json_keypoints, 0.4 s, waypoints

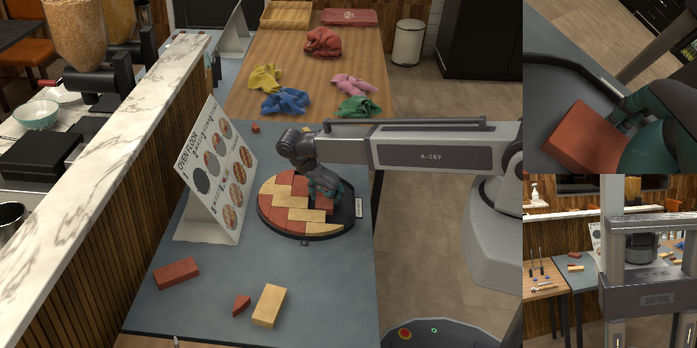R 520 -139 829, 0 0 -100, -97 -23 0, 49, tips 15 15 122, 24 79 123, 6 79 123, -8 29 65, -17 31 57. Base. Camera 277 969 1745, 31 -75 -59, -93 -37 -2
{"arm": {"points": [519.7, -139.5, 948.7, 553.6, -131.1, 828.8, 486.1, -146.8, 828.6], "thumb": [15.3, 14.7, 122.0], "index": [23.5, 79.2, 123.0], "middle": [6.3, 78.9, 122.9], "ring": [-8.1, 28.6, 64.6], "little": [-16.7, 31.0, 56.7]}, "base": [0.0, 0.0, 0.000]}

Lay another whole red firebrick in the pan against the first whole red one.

{"arm": {"points": [519.9, -138.1, 944.7, 554.7, -129.3, 824.8, 485.2, -145.3, 824.7], "thumb": [15.3, 13.6, 122.1], "index": [23.6, 80.4, 123.1], "middle": [6.1, 80.0, 123.0], "ring": [-8.1, 28.7, 65.5], "little": [-16.5, 30.1, 58.6]}, "base": [-0.2, 0.4, 0.000]}
